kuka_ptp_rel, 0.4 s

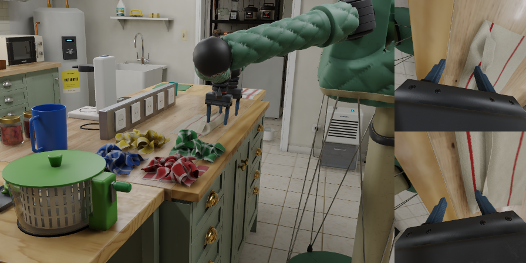R joints 76 38 -102 122 65 -78 -2, 578 -62 962, 4 0 -100, 100 0 4, 67. L joints 74 45 -101 124 65 -78 -7, 581 124 963, 5 0 -100, 100 0 5, 67. Torso joints 859. Base. Camera 139 1725 1400, 30 -91 -28, -95 -32 2

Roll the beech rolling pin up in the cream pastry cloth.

R: PTP_REL {A1 0.08, A2 -0.29, A3 0.00, A4 -0.99, A5 -2.93, A6 0.40, A7 -0.01}
L: PTP_REL {A1 -0.02, A2 -0.28, A3 0.17, A4 -1.06, A5 -2.58, A6 0.63, A7 -0.17}
